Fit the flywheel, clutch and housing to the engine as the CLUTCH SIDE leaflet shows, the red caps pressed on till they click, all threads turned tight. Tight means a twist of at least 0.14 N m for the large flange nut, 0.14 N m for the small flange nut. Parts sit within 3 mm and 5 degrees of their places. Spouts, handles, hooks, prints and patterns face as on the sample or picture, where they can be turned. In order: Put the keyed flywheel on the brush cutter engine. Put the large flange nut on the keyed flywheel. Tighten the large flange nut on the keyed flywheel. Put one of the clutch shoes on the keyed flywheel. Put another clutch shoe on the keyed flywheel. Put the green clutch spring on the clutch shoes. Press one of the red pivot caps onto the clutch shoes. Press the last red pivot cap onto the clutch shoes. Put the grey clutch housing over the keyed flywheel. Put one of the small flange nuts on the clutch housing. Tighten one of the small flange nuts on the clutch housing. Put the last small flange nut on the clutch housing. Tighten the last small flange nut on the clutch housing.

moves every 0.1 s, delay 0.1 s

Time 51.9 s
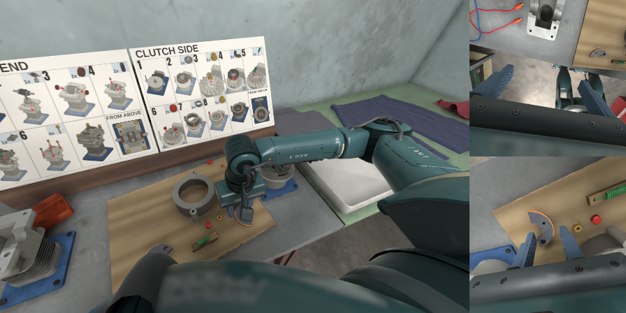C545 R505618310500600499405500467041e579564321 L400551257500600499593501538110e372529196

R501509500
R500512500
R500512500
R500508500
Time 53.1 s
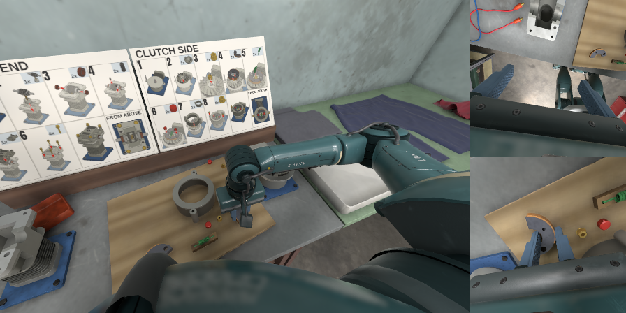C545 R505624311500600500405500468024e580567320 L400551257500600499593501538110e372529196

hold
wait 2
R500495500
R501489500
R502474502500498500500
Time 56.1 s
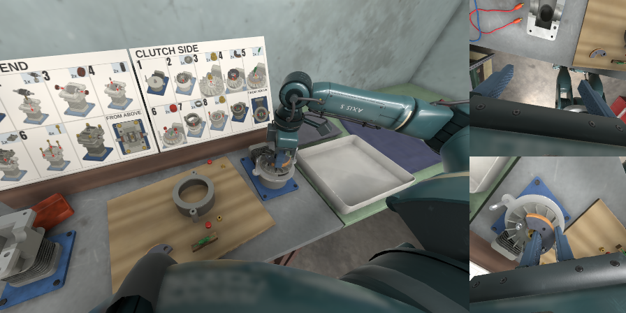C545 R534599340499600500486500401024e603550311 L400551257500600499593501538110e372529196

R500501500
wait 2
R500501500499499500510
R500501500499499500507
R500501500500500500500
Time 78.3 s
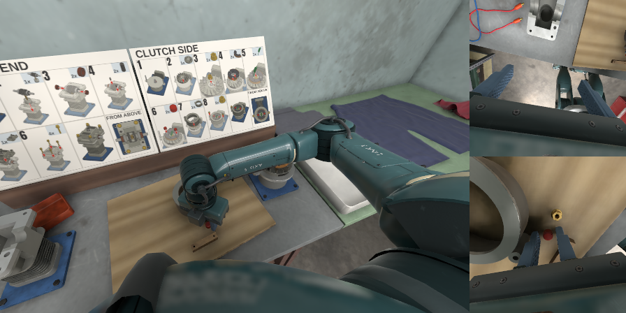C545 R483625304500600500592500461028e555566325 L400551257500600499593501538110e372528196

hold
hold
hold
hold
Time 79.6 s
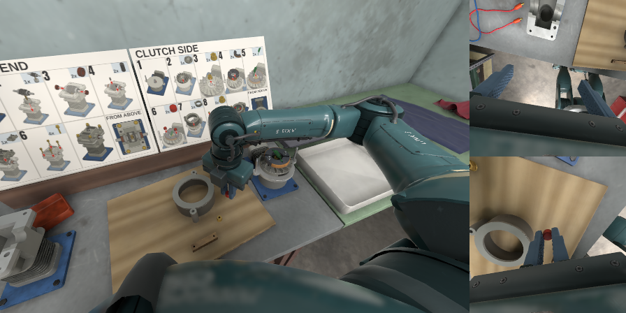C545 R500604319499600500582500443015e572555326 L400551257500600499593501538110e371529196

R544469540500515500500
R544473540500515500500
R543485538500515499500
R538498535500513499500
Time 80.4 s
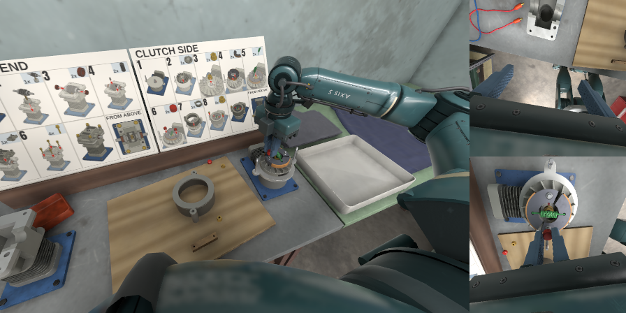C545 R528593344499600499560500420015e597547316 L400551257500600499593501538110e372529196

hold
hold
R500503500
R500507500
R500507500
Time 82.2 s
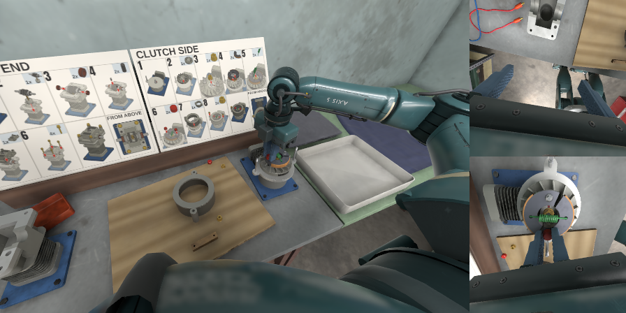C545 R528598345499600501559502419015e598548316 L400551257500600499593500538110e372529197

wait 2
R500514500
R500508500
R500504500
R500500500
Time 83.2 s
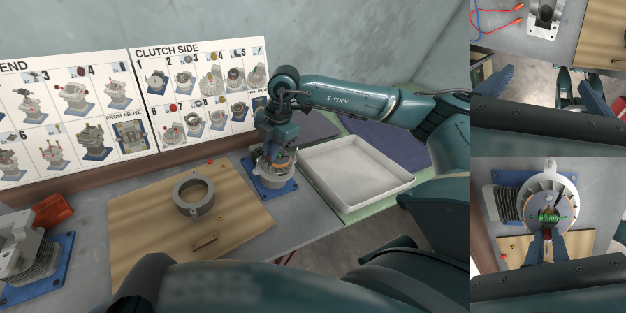C545 R528597344499600500559500419015e598548315 L400550257500600499593501538110e371528196

R499499500
R499500500500500499510
R499500500500500499506
R500500500
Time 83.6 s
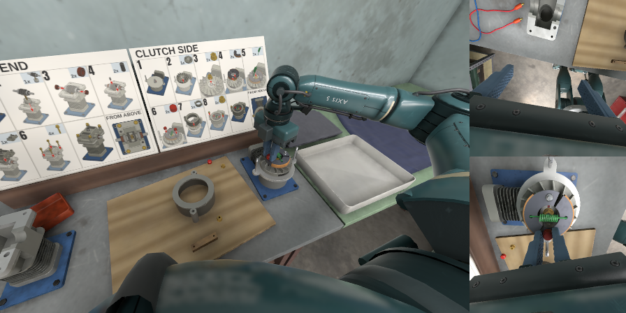C545 R528597344499600500559500419020e597548316 L400550257500600499593501538110e371528196

hold
hold
R500497500
R498491500500499500500
R490483504500493500500
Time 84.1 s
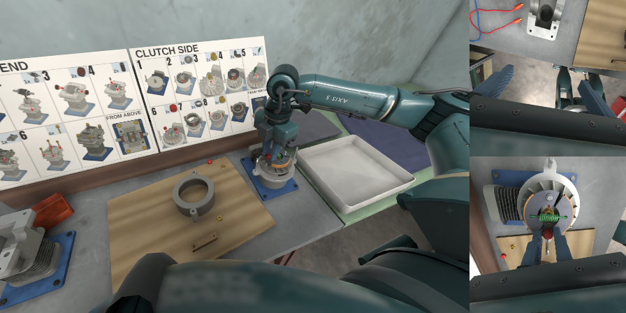C545 R528596344500600500559500419021e597548316 L400551257500600499593501538110e371528196

R478480509501484500500
R462493516502471501500
R450512521502462501507
R446524522502459500500
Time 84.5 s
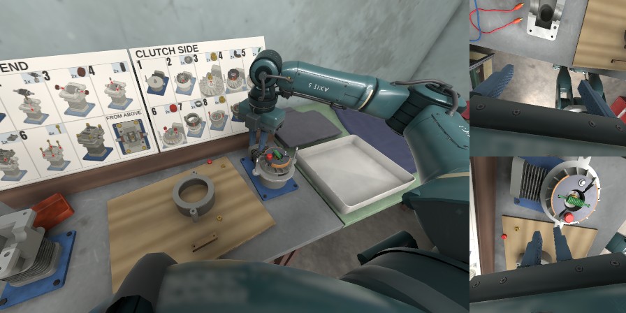C545 R515592349498600501582502443021e588546321 L400551257500600499593501538110e371528196

R448529521503460499500
R450533521503461499500
R451536520503463500500
R456537518503467500500
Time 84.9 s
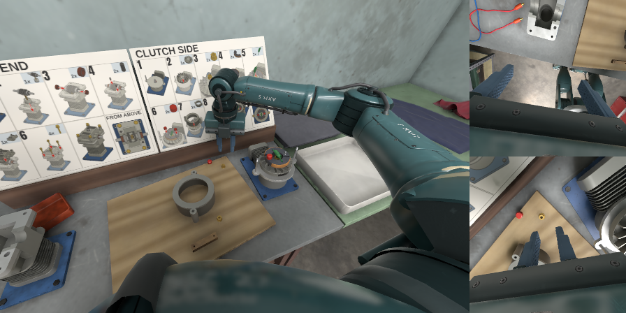C545 R492605359498600503600502500028e565551328 L400551257500600499593501538110e371528196

R463536515503472499500
R477527510502482500500
R490516505501492500500
R498508502501497500500
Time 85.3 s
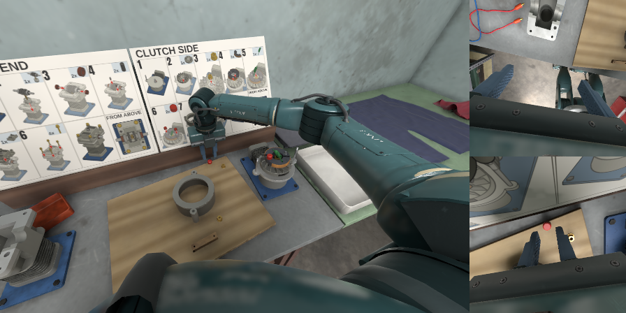C545 R479618364497600505594501534028e548556328 L400551257500600499593501538110e372528196

hold
hold
R501505499
R501510499
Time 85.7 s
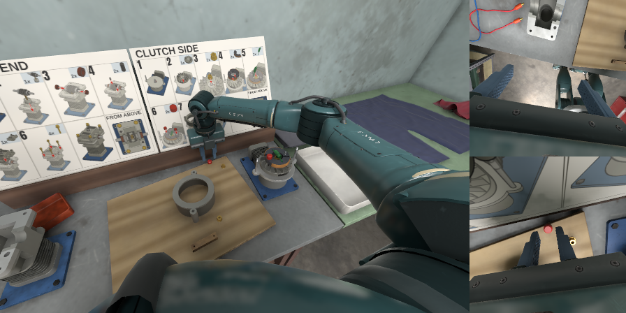C545 R479619364497600506593501535028e547557328 L400551257500600499593501538110e372528196

R501512500
R500512500
R500509500
R500505500
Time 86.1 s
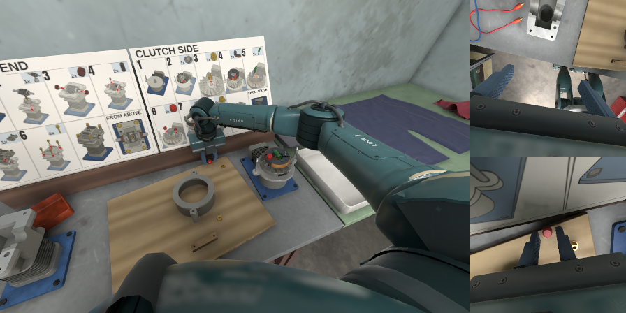C545 R479625364497600506594501535028e547559327 L400551257500600499593501538110e372528196

R500502500
hold
R500500500500500500472
hold
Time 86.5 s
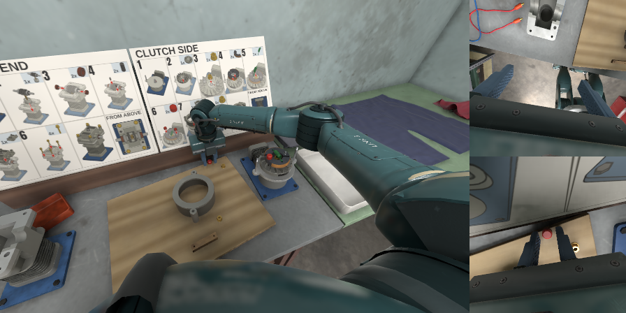C545 R479625364497600506594500535028e547560327 L400551257500600499593501538110e372528196

hold
hold
hold
hold
R501496500
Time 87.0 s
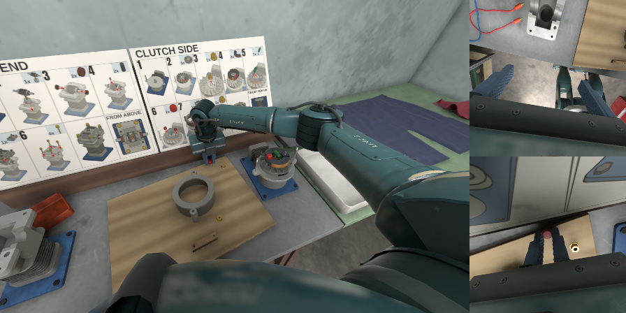C545 R479625364497600506594500535015e547560327 L400551257500600499593501538110e372528196

R503491500500502500500
R514480497500509500500
R528471493500517500500
R538466490500523500500
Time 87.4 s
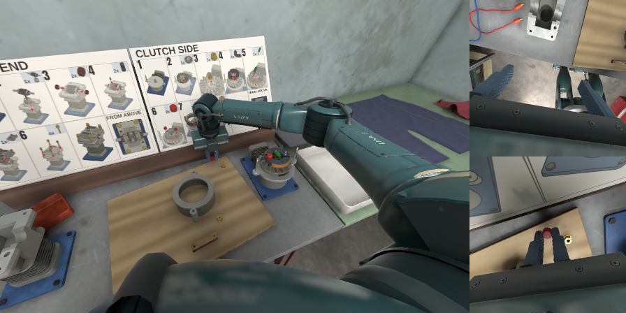C545 R484619363498600507597500526015e551558328 L400551257500600499593500538110e372528196

R544465489500526500500
R547467488499528500500
R549468488499530500500
R550469487499531500500
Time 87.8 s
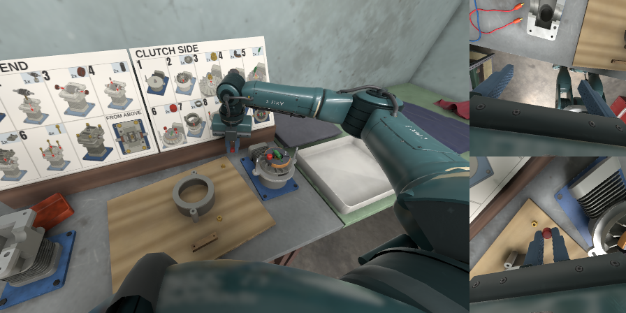C545 R503604358500600507599501486015e570552327 L400551257500600499593500538110e372528196

R551471487499531500500
R552475487499532499500
R552480487499532499500
R549492487500530499500
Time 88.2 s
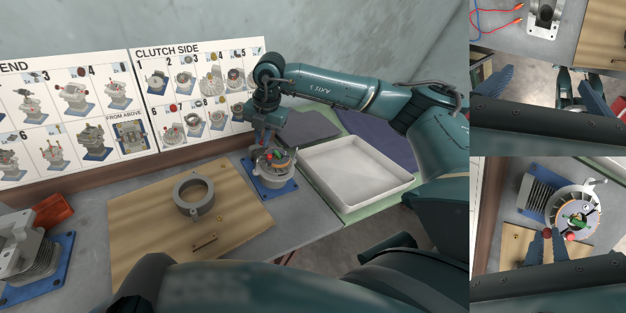C545 R525592353503600506581501442015e589547320 L400551257500600499593500538110e371528196

R543504489500526500500
R526510493499516500500
R510510497
R501506500
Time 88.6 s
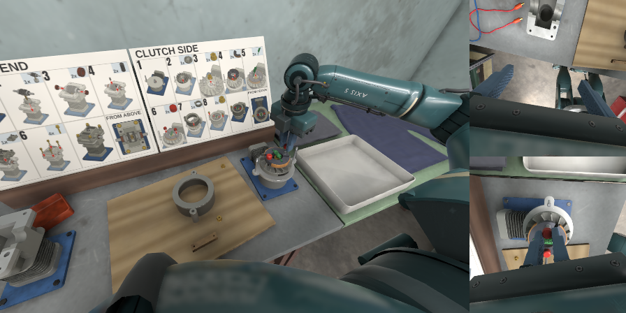C545 R540593349505600504559500419015e603546311 L400551257500600499593501538110e371529196

R500502501500500500500
hold
hold
R499503500
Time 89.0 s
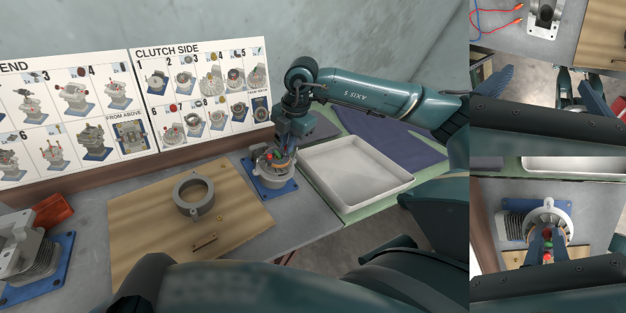C545 R541594349505600504559500419015e603546311 L400551257500600499593501538110e371528196

R499507499
R500507499
R500506500
R500506500
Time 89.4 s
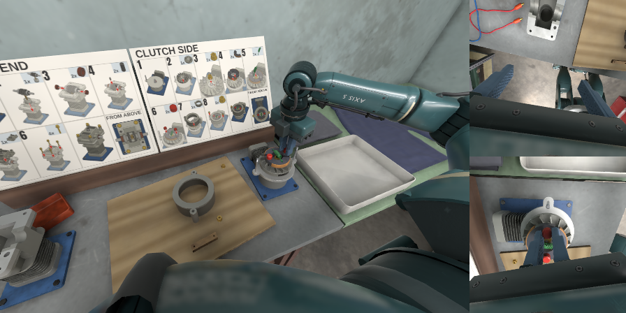C545 R541596349505600504559500419015e603547311 L400551257500600499593501538110e372528196

R500506500
hold
hold
hold
R500506500
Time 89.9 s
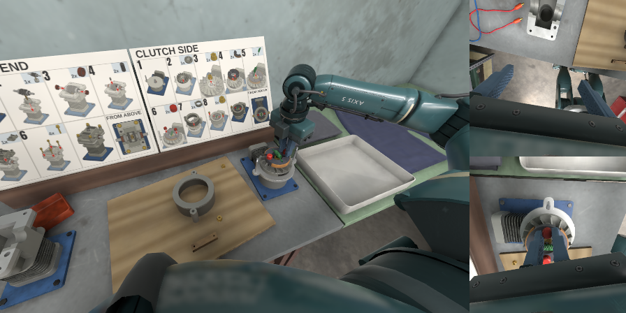C545 R541597349505600504559500419015e604547311 L400551257500600499593501538110e372528196

R500510500
R500513499
R500516499
R499518499
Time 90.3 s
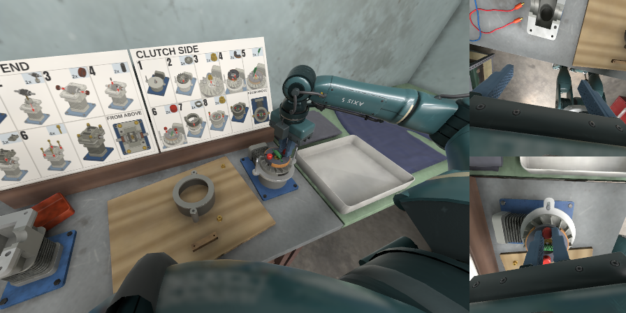C545 R541598350505600506559501419015e604548311 L400551257500600499593500538110e372529197

R499520499498500500500
hold
hold
R499514499e500500500
R499509499
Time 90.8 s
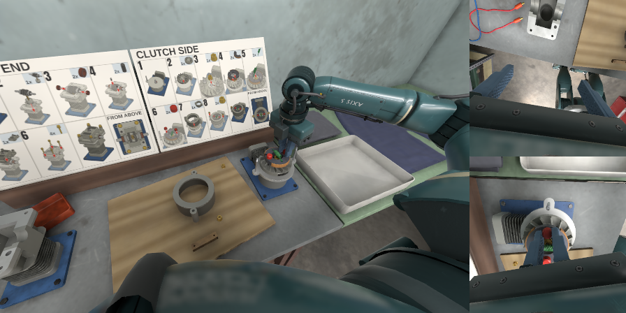C545 R541598350506600506559501419015e603548312 L400551257500600499593500538110e372529197

R499504499
R499501499
R500499500
R500498500
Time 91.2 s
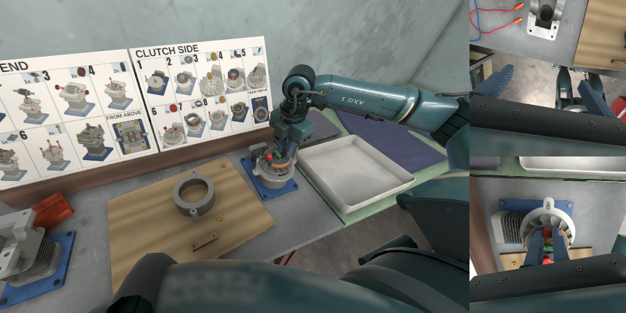C545 R541598349506600504559500419015e603547311 L400551257500600499593501538110e371529196

hold
hold
R499499500
R499501500500500500510
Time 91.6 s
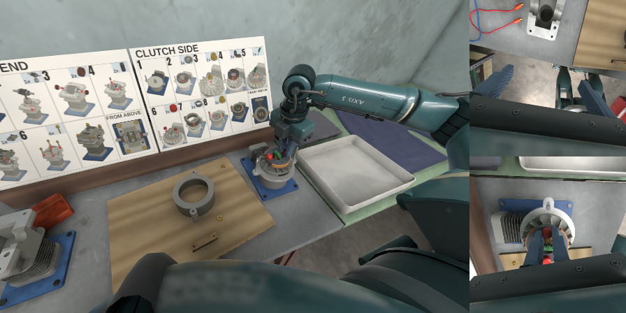C545 R541598349506600504559500419015e603547311 L400551257500600499593501538110e371528196

R500501500500500500506
hold
hold
R500500500
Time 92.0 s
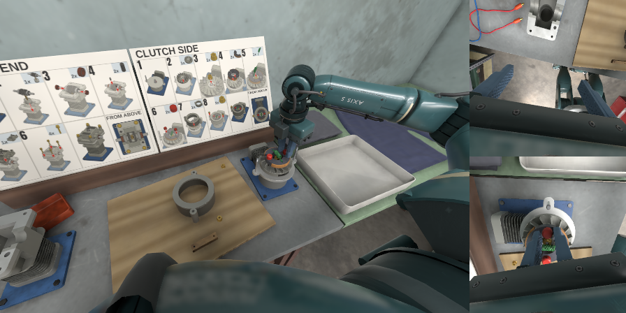C545 R541598349506600504559500419021e603547311 L400551257500600499593501538110e372528196

R500496500
R498491499500502500500
R487485492501512500500
R475481484501523500500
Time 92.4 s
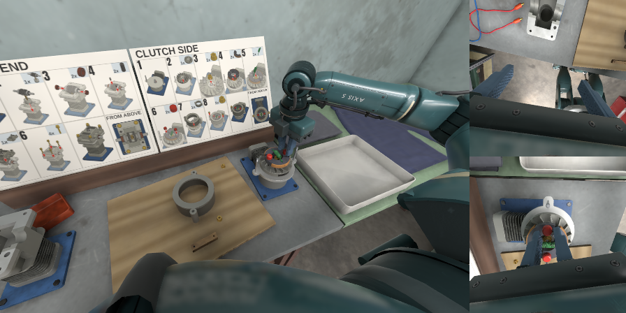C545 R540595348506600504556500417021e603546311 L400551257500600499593501538110e371528196

R463487477501533501500
R455497472501541501513
R451504469501545501500e462503522
R449508468502546501500
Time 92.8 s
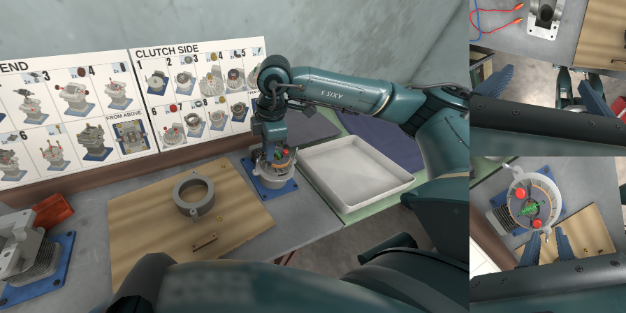C545 R522591337507600502506502400030e593547318 L400551257500600499593501538110e371528196

R448510468502547502500
R448512468501548503500
R448515468501548503500
R446519468501548503500
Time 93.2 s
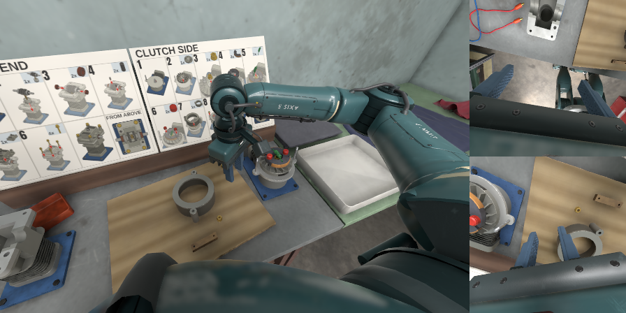C545 R499595323505600500439503421034e573550327 L400550257500600499593501538110e371528196

R448522469501547503500
R453526471501543503500
R464525478501533503500
R481519489501518502500
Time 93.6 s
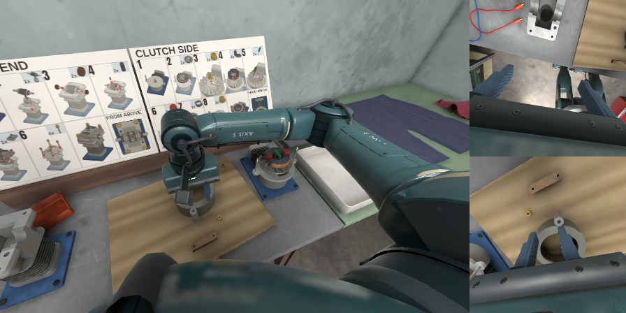C545 R477606310501600499403501476034e551558328 L400550257500600499593501538110e372528196

R494511497
R499504500500501501500
R500501500
hold
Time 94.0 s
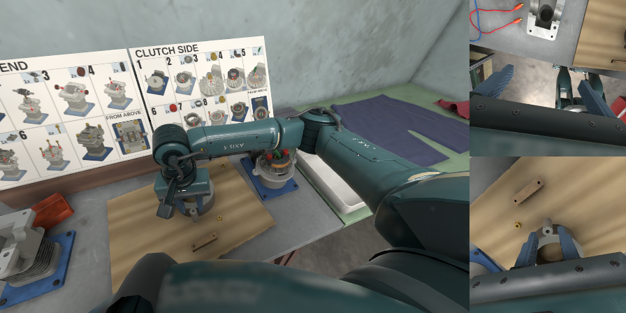C545 R474610308500600499401500486034e546562326 L400550257500600499593501538110e371528196

hold
R500506500
R500512499
R501516499
R501517500
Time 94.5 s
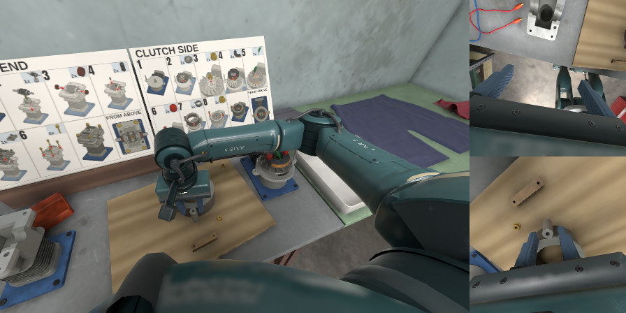C545 R474613308500600499401500486034e546563326 L400550257500600499593501538110e372528196

R500514501
R500510500
R500506500
R499503500
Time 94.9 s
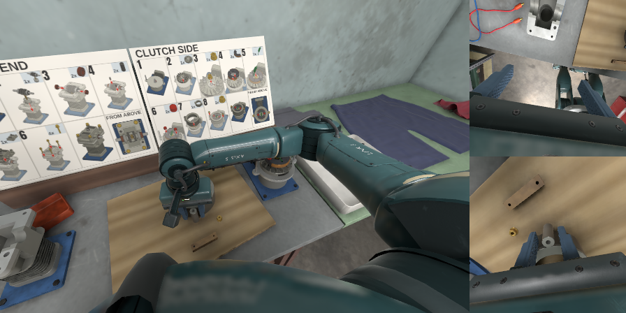C545 R474619308500600499401500486034e547566325 L400550257500600499593501538110e372528196

hold
hold
R500500500500501500466
hold
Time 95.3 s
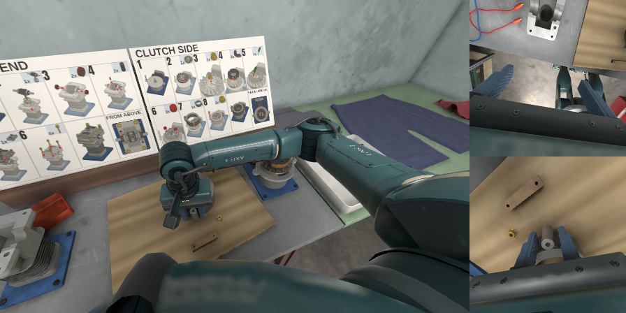C545 R474620308500600499401500486034e547566325 L400550257500600499593501538110e372528196

R500500500500500500500
hold
hold
hold
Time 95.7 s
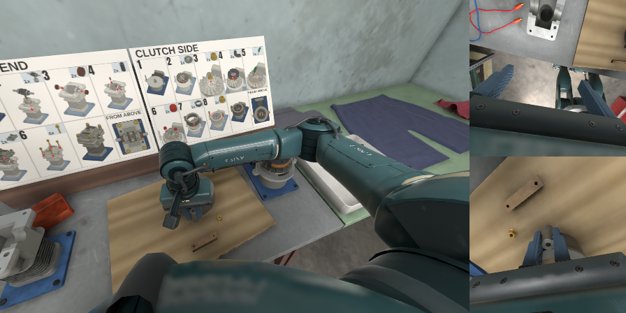C545 R474620308500600499401500487017e547566325 L400550257500600499593501538110e372528196

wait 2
R500496500
R501490500
R502474502501502500500
R505460504501504500500
R511451510501510500500
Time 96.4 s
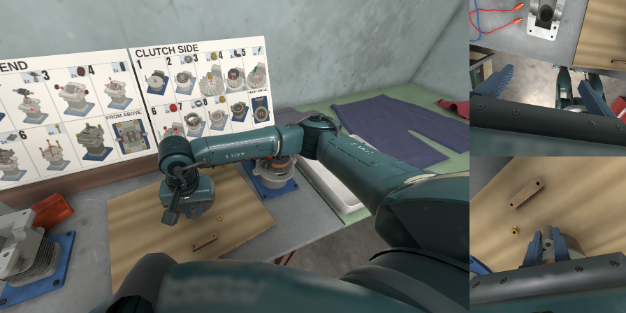C545 R474615308500600499401500488017e547564326 L400550257500600499593501538110e372528196

R519450515501517500500e518467508
R528454521501525500500e530462507
R535462526500531500500e539470503
R540471530500535500500e543483498 Le500500499
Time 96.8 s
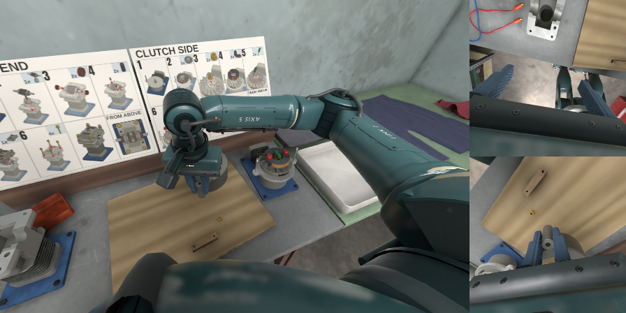C545 R482594314500600499401500513017e555551329 L400551257500600499593501538110e372529196

R544479533501538499500e545483494
R546487534501540499500e548482490 Le500498499
R545493534501540500500e544490487
R543501532501538500500e539497485 Le500498498
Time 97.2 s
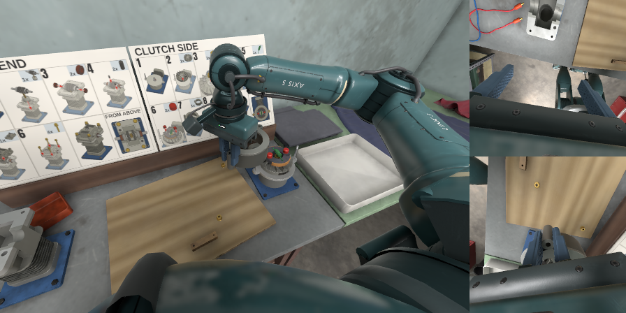C545 R501583328499600498424500565017e576543326 L400550257500600499593500538110e372528196

R538507528500533499500e532501486
R524507518500521499500
R511507507501509499500
R503503502501503499500
